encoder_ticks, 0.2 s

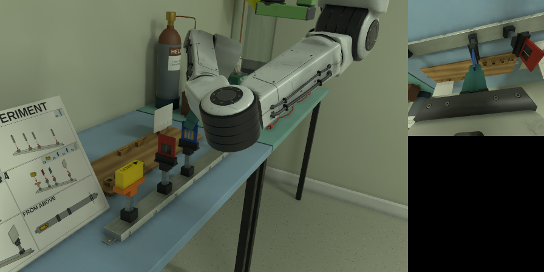R joints -77 68 91 136 -56 -93 -54, 680 38 177, 36 0 -93, 0 100 0, 3. Torso joints 468. Base. Camera 209 901 541, 41 -83 -37, -88 -47 8
1174,2821,3080,3596,1406,987,1431,3,468,0,0,2048

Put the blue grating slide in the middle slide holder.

1173,2820,3082,3595,1408,988,1432,0,468,0,0,2048
